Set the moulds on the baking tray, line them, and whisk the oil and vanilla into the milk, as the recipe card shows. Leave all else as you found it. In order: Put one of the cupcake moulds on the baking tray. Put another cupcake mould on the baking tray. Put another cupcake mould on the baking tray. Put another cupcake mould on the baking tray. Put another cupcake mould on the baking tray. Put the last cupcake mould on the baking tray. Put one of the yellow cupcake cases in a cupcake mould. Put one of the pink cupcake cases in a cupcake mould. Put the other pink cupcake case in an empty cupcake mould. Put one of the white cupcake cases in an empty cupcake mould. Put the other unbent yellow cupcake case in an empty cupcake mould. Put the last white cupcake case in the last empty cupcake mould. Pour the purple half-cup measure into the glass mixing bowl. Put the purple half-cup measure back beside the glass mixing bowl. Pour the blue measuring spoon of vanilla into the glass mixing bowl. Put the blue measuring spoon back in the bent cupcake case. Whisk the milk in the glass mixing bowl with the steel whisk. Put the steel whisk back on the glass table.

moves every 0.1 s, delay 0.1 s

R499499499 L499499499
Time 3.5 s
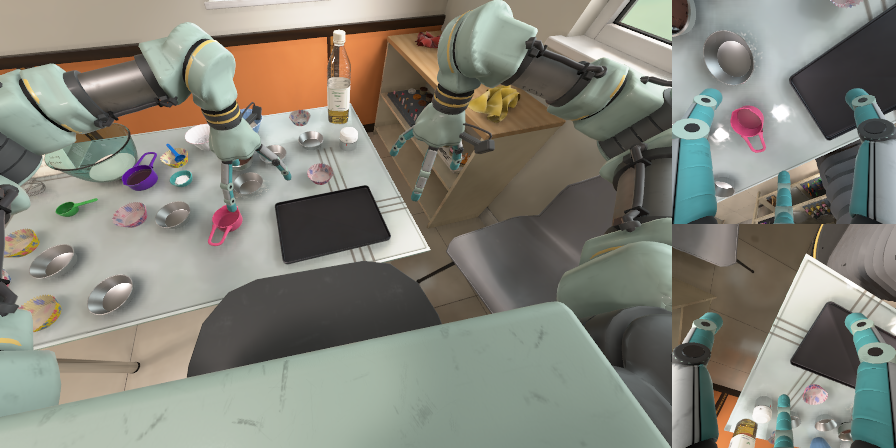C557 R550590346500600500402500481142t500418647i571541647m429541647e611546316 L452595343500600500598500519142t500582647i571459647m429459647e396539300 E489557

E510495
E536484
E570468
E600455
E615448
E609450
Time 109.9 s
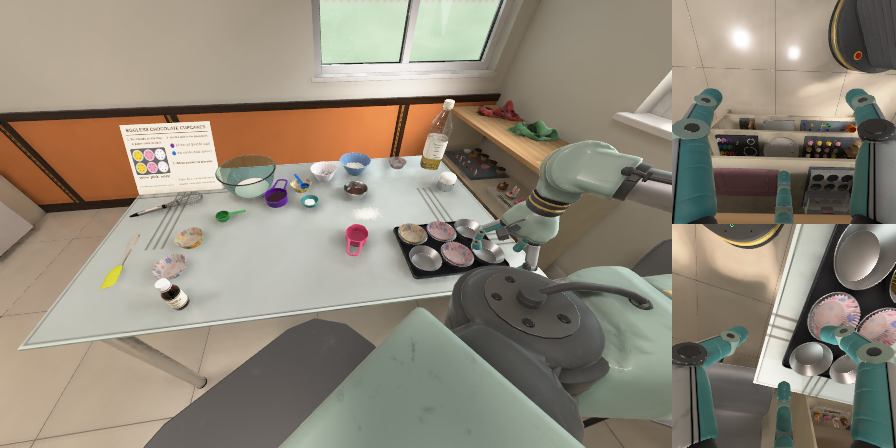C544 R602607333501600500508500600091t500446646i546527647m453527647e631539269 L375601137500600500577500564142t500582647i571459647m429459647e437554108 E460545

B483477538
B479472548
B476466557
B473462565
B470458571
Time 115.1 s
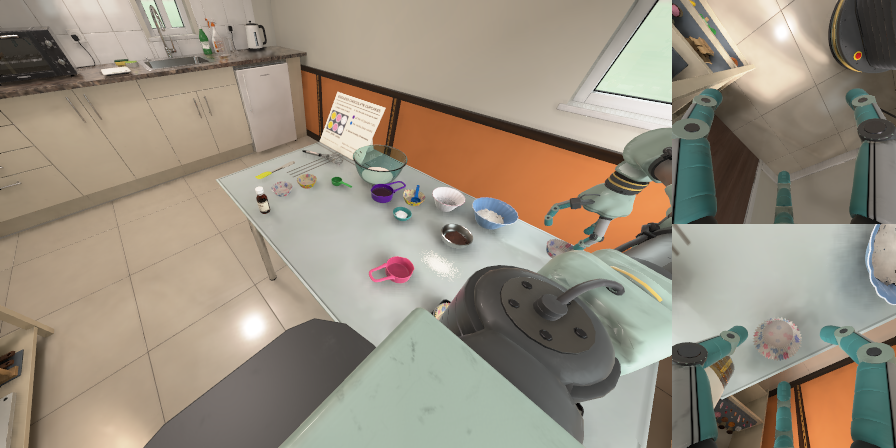C545 R664613356500600500536500593092t500446646i546527647m453527647e625552299 L375600137500600500577500564142t500582647i571459647m429459647e437554107 E460545

R510524493500499499500
R510533493
R505532496
R501526499
R500518500
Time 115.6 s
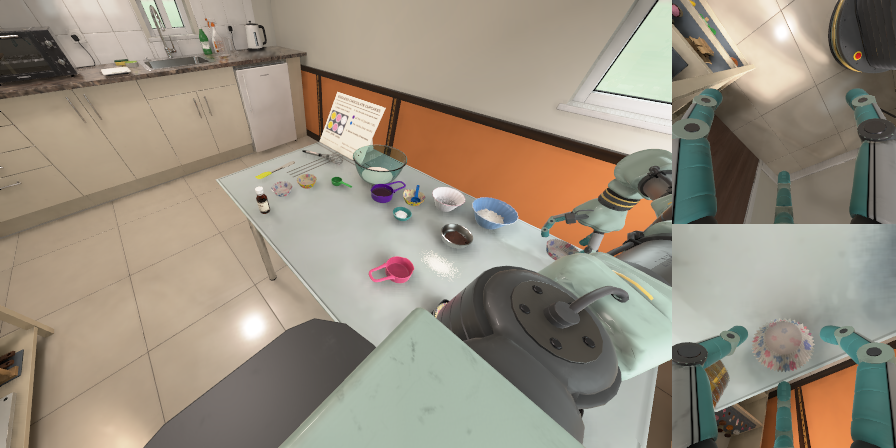C545 R667625354500600500535500594092t500446646i546527647m453527647e625557299 L375600137500600500577500564142t500582647i571459647m429459647e437554107 E460545

R500509500
hold
hold
Rt500505500i496498500m504498500
Rm509495500
Rt500505500i496497500m504497500
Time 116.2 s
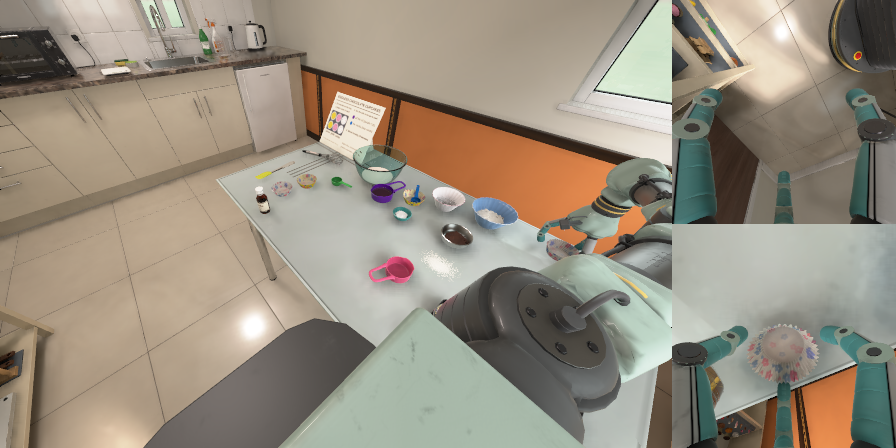C545 R667629354500600500535500594090t500447646i546526647m454527647e624559300 L375600137500600500577500564142t500582647i571459647m429459647e437554107 E460545

Rt500505500i496497500m504497500
Rt500505500i496498500m503498500
Rt500501500i498500500m502499500
Ri499500500m502499500
Ri499499500
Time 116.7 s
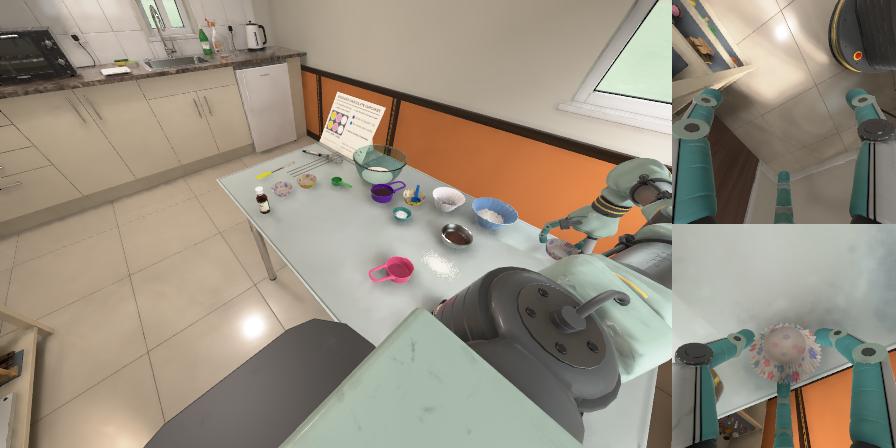C545 R667629354500600500535500594076t500454646i541523647m460523647e624559300 L375600137500600500577500564142t500582647i571459647m429459647e437554107 E460545

Rt500501500i498499500m502499500
hold
hold
R499495500
R499490500i499499500
R499483500
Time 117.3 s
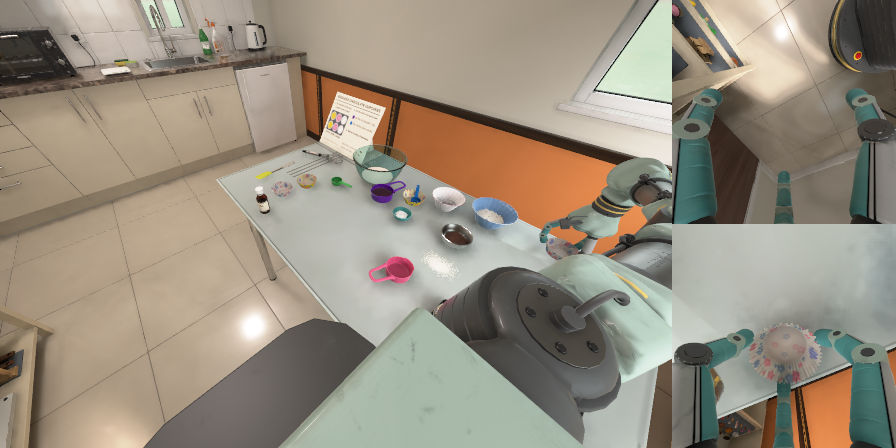C545 R667628355500600500535500594076t500454646i540523647m461522647e624559300 L375600137500600500577500564142t500582647i571459647m429459647e437554107 E460545

R499477499
R497468501
R492462505500501500500
R478466517500502500500
R463476529500503500500
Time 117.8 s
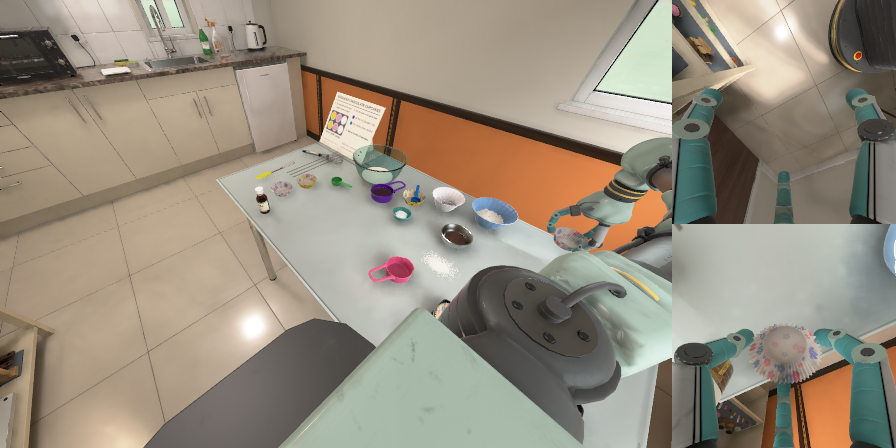C544 R665616356501600500536500593076t500454646i540523647m461522647e625554298 L375600137500600500577500564142t500582647i571459647m429459647e437554107 E460545

R452485538500503500500
R449487540500503500500e492494518
R449487540500504500500i499500500
R449487539500504501500
R450487539500504501500
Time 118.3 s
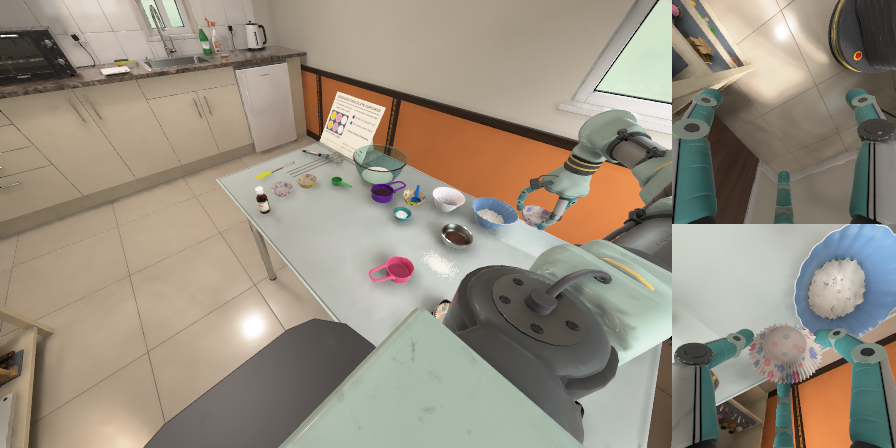C545 R645609372501600500540500591076t500454646i540523647m461522647e623549304 L375600137500600500577500564142t500582647i571459647m429459647e437554107 E460545

R452488536500503501500
R467491525501502500500
R484496512
R497498502
hold
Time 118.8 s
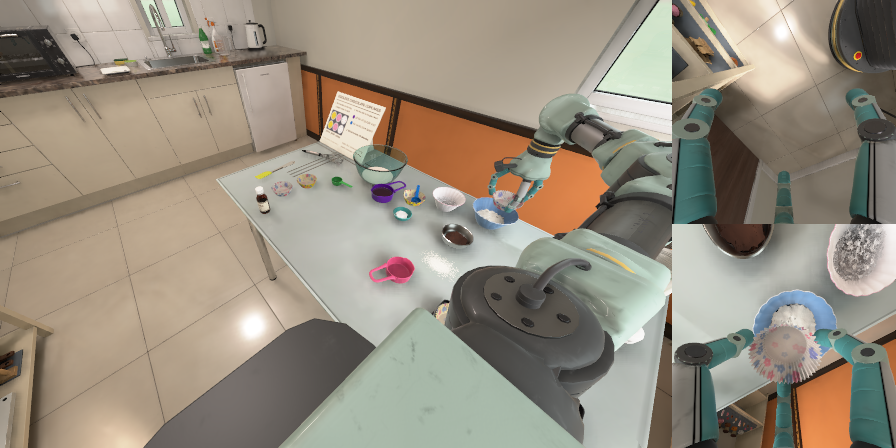C545 R630605383500600500544500590076t500454646i540523647m461522647e617547314 L375600136500600500577500564142t500582647i571459647m429459647e437554107 E460545

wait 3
Ri499499500
hold
hold
B501501498
R500498499 B505505492
R500498499 B511510483
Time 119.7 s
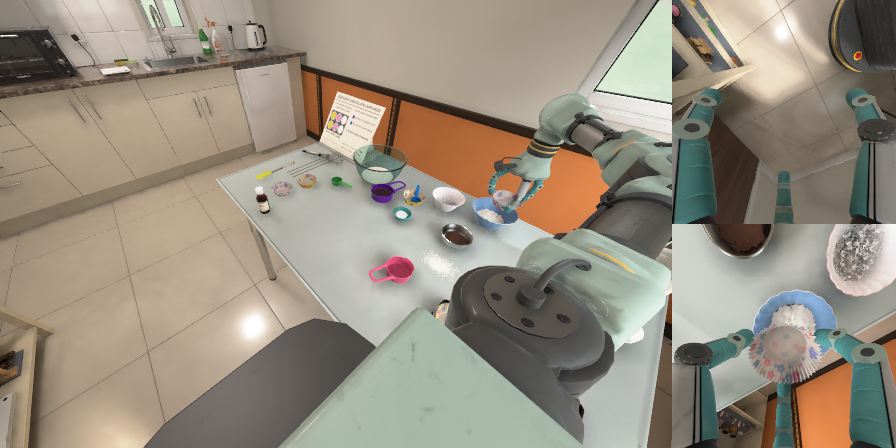C545 R630606383500600500544500590075t500454646i540523647m461522647e617547314 L375600137500600500577500564142t500582647i571459647m429459647e437554107 E460545

B518515473
B524520464
B530526456
B536530448
B541533440
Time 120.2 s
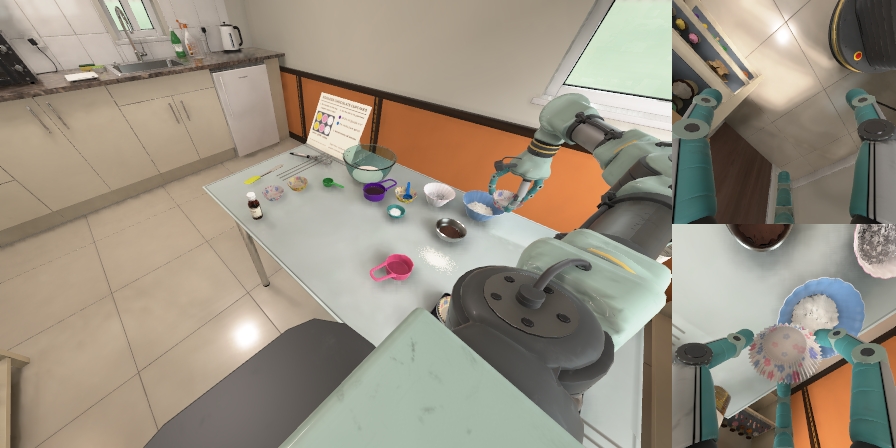C545 R630605383500600501544500590075t500454646i540523647m461522647e617547314 L374600136500600500577500564142t500582647i571459647m429459647e436554107 E460545

B545536433
Ri499500500 B549540427
B553542423
B556544419
B558545415
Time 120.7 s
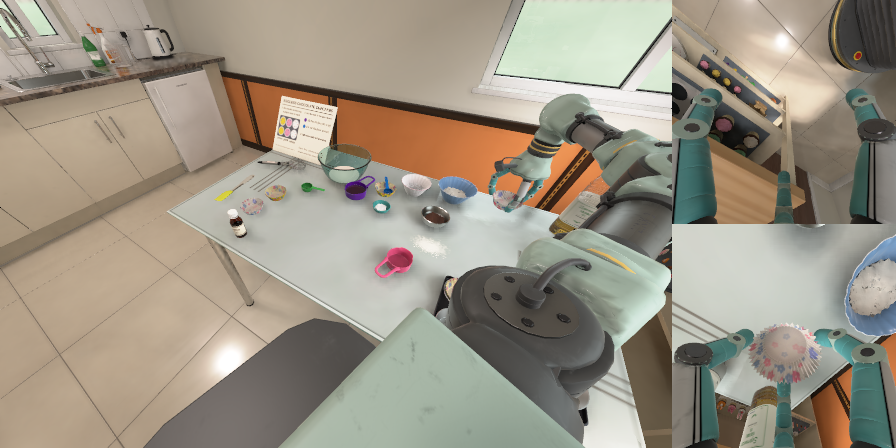C544 R630605384500600501544499590076t500454646i540523647m461522647e617547315 L375600137500600500577500564142t500582647i571459647m429459647e437554108 E460545

B560547413
B561547412
B561547413
B559546414
B557545417
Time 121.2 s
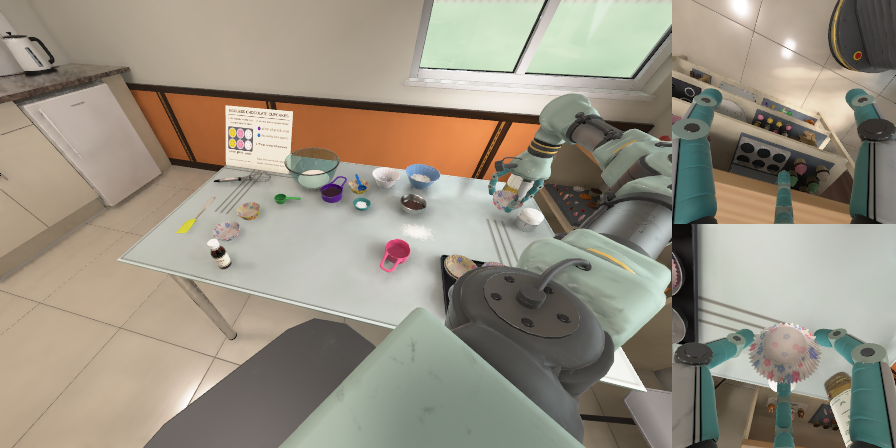C544 R630605384500600501544499590076t500454646i540523647m461522647e618547315 L375601137500600500577500564142t500582647i571459647m429459647e437554108 E460545

B555543420
Ri499499500 B553541424
B549538429
B544535435
B539532442
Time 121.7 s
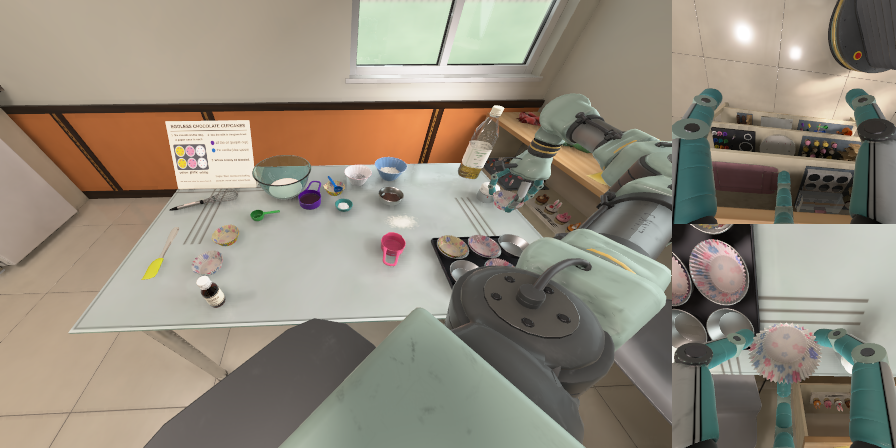C544 R630605383500600501544499590075t500454646i540523647m461522647e618547314 L375601137500600500577500564142t500582647i571459647m429459647e438554108 E460545

B533528450
B528524458
B522519467
B516514476
B509508486
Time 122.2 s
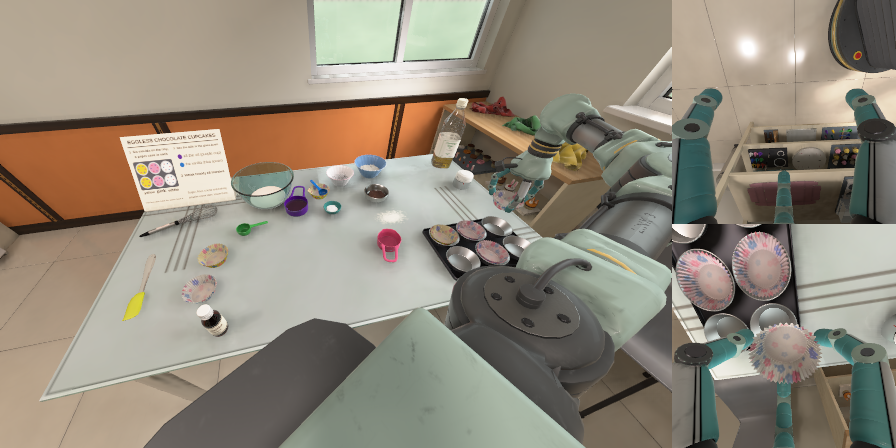C545 R631605383500600501544499590075t500454646i540523647m461522647e618547314 L375601136500600500577500564142t500582647i571459647m429459647e438554107 E460545

hold
hold
hold
Ri499500500
hold
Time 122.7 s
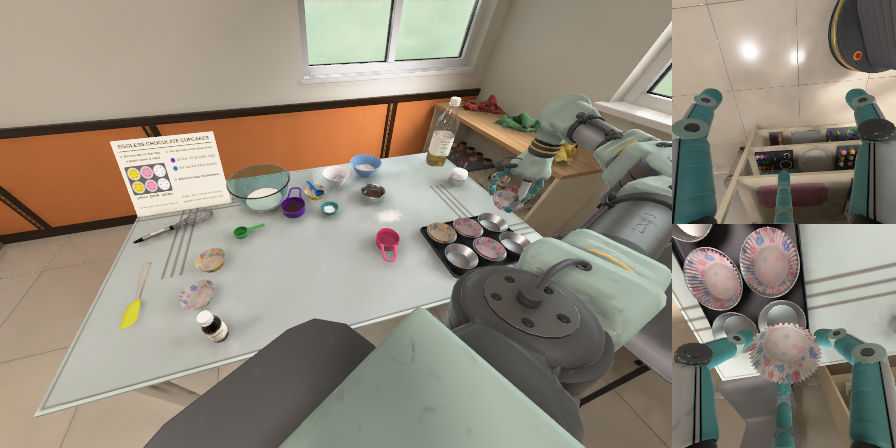C545 R630605383500600501544499590075t500454646i540523647m461522647e617547314 L375600136500600500577500564142t500582647i571459647m429459647e437554107 E460545

hold
hold
hold
R498517497
R496535495500501500500t500505500i495497499m506497499
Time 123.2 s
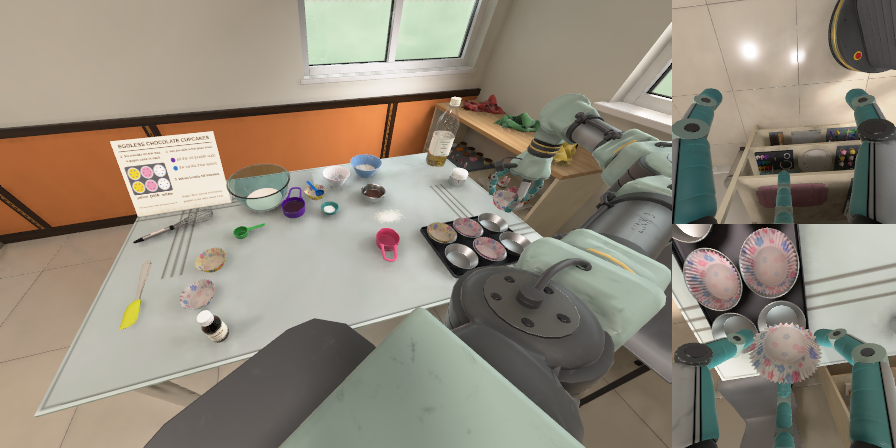C545 R630605383500600500544499590075t500454646i540523647m461522647e617547314 L375600137500600500577500564142t500582647i571459647m429459647e437554107 E460545

R496545495t500510499i489493498m512493498
R497540497t500514498i483490496m518490496
R499529499t500512498i485491497m515491497
R499519499t500507499i490494499m509494498
R500509499t500502500i497498500m503498500
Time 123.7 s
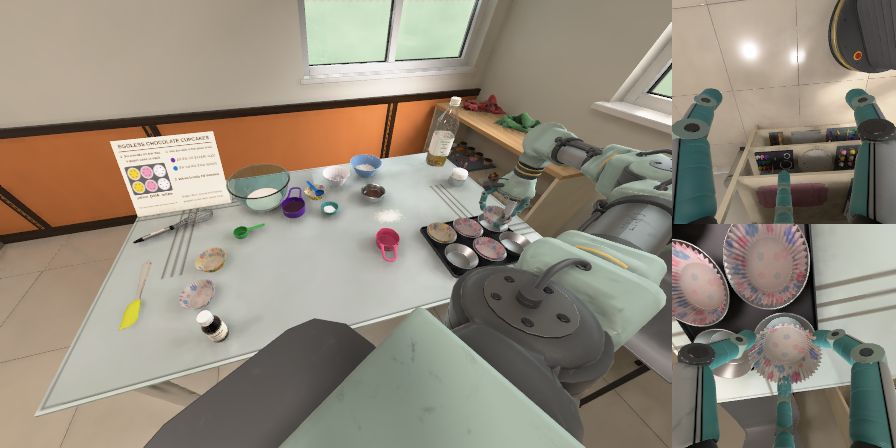C545 R629621382500600500544500590071t500456647i538522646m463521647e617549314 L375600137500600500577500564142t500582647i571459647m429459647e437554107 E460545

Rt500499500i501501500m499501500
Rt500498500i502501500m498501500
Rt500497500i503502500m497502500
Rt500496500i504502500m496502500
Rt500492500i507504500m493504500
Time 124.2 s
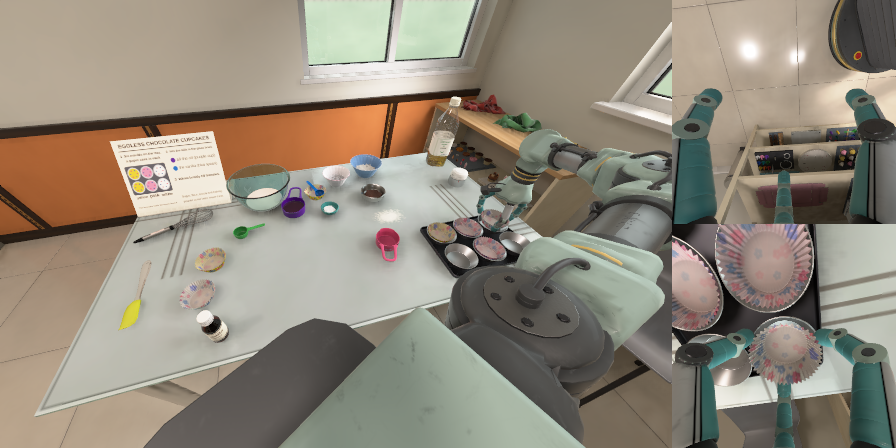C545 R629624382500600500544500590078t500453647i541524647m460523647e617549315 L375600137500600500577500564142t500582647i571459647m429459647e437554107 E460545

hold
Rt500496500
Rm498501500
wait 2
R497483499500499500500
R491468498500498500500
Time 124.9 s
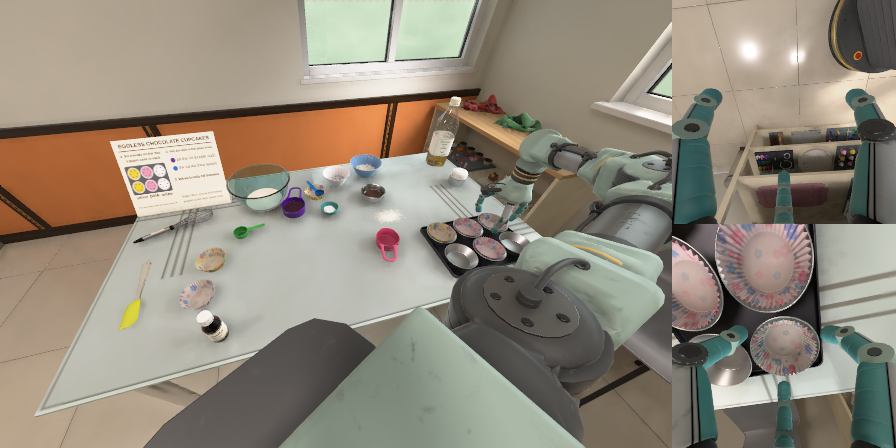C545 R629624382500600500544500590092t500446647i547527647m454527647e617549314 L375600137500600500577500564142t500582647i571459647m429459647e437554107 E460545

R476466495500496500500e507496489
R460478493500493500500e506497489
R447490491500490500500
R440496490499489500500
R437498489499488500500
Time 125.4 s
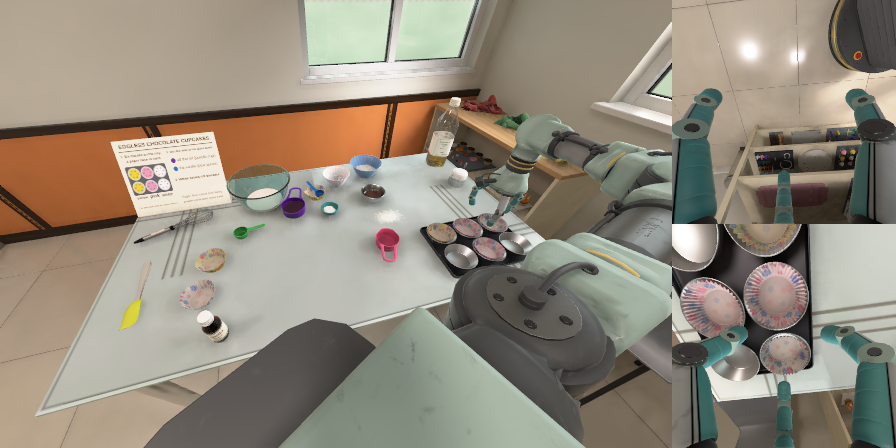C545 R617615380500600501537499593092t500446647i547527647m454527647e620548310 L375601137500600500577500564142t500582647i571459647m429459647e437554107 E460545

R436499488499488501500
R436499488500488501500
R436499488500489501500e494503511
R436499489500488500500e491506516
R437498489500488500500
